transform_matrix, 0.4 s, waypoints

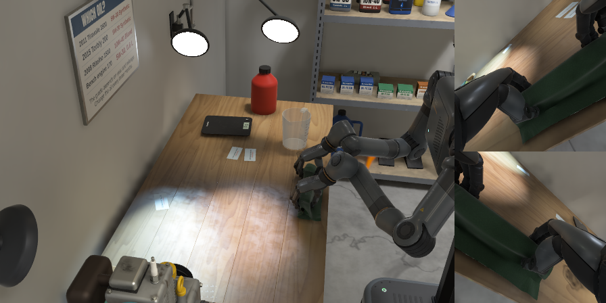R 515 -102 26, 0 0 -100, 100 -3 0, 31, tips 18 25 123, 25 68 124, 6 77 125, -15 71 121. L 520 74 26, 2 0 -100, -100 3 -2, 27, tips 17 -25 123, 26 -69 125, 6 -69 124, -14 -64 121. Base. Camera 544 1505 1126, 15 -83 -53, -98 -17 -1
right matrix: 0.035 0.999 0.003 0.515 0.999 -0.035 -0.001 -0.102 -0.001 0.003 -1.000 0.026; gripper: 0.031; thumb: 0.018 0.025 0.123; index: 0.025 0.068 0.124; middle: 0.006 0.077 0.125; ring: -0.015 0.071 0.121
left matrix: -0.028 -0.999 0.016 0.520 -1.000 0.028 0.001 0.074 -0.002 -0.016 -1.000 0.026; gripper: 0.027; thumb: 0.017 -0.025 0.123; index: 0.026 -0.069 0.125; middle: 0.006 -0.069 0.124; ring: -0.014 -0.064 0.121
base: 0.000 0.000 0.000

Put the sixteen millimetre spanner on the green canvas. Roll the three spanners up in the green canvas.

right matrix: 0.036 0.999 0.004 0.516 0.999 -0.036 0.000 -0.102 0.000 0.004 -1.000 0.033; gripper: 0.016; thumb: 0.018 0.041 0.119; index: 0.026 0.064 0.123; middle: 0.006 0.070 0.124; ring: -0.015 0.068 0.121
left matrix: -0.027 -0.999 0.017 0.521 -1.000 0.027 0.001 0.074 -0.002 -0.017 -1.000 0.032; gripper: 0.011; thumb: 0.018 -0.036 0.121; index: 0.025 -0.063 0.123; middle: 0.006 -0.066 0.123
